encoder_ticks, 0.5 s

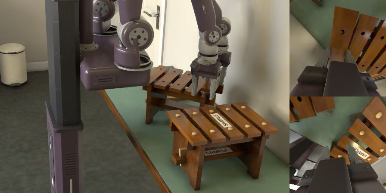R joints 7 -7 58 107 1 22 -53, 320 -220 252, 1 1 -100, 72 -70 0, 56. L joints -32 45 20 76 -1 41 -101, 461 -56 226, -1 2 -100, -73 68 2, 49. Torso joints 842. Base. Camera -352 -1385 842, 33 85 -42, 94 -34 5
2126,1967,2711,3264,2058,2293,1440,56,1688,2557,2272,2907,2039,2514,902,49,842,0,0,2048

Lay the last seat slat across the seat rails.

2127,1968,2711,3264,2060,2294,1438,56,1684,2578,2276,2893,2039,2494,897,39,842,0,0,2048
